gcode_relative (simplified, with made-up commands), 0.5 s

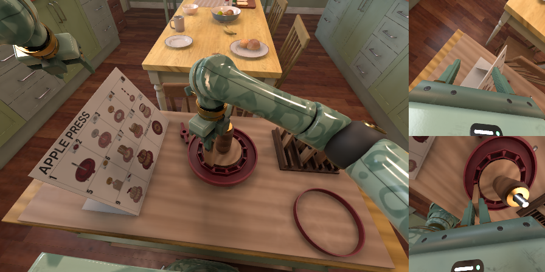R 448 28 202, -1 0 -100, 85 -53 -1, 11. L 557 424 334, 52 24 -82, 43 -90 1, 72. Base. Head 7 52. Camera 161 9 597, 62 7 -78, 12 -99 0

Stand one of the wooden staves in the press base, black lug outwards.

T1 G91 G1 X-0.9 Y-0.2 Z-10.1 A0.0 B0.0 C0.5 S0.0
